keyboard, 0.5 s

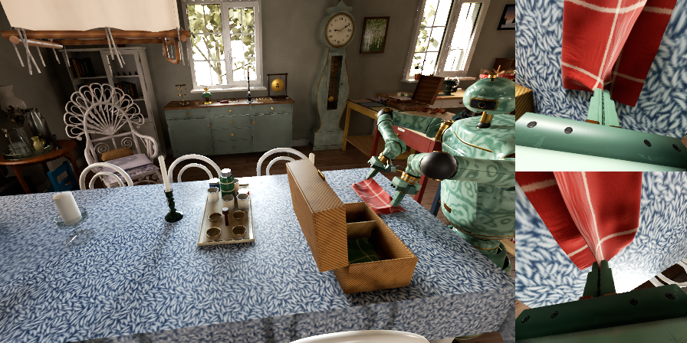R 589 635 1176, -38 90 21, -92 -37 -10, 2. L 606 641 931, -30 95 -2, 95 30 9, 1. Base. Camera 683, -1 44 90, 100 3 0

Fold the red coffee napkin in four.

R> d5 f6 j2 x2 L> d5 f5 w1 j1 x1
